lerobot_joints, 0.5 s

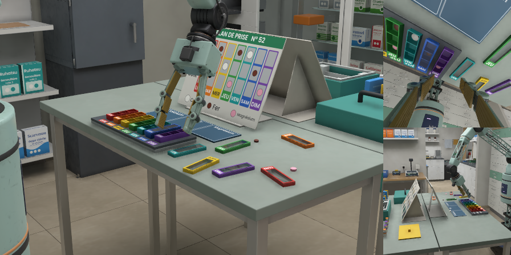R joints -14 56 95 -4 62 -5, 656 133 80, -53 -19 -83, 36 -93 -2, 81. Torso joints 262. Base. Camera -242 -1112 546, 58 76 -30, 79 -61 -1
{"j1.pos": -13.8, "j2.pos": 56.4, "j3.pos": 95.3, "j4.pos": -3.7, "j5.pos": 62.4, "j6.pos": -5.1, "grip.pos": 46, "t1.pos": 261.9, "forward.pos": 0.0, "left.pos": 0.0, "turn_left.pos": 0.0}

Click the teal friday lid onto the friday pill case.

{"j1.pos": -14.5, "j2.pos": 47.4, "j3.pos": 114.0, "j4.pos": -19.9, "j5.pos": 31.2, "j6.pos": -26.2, "grip.pos": 72, "t1.pos": 261.8, "forward.pos": 0.0, "left.pos": 0.1, "turn_left.pos": 0.0}
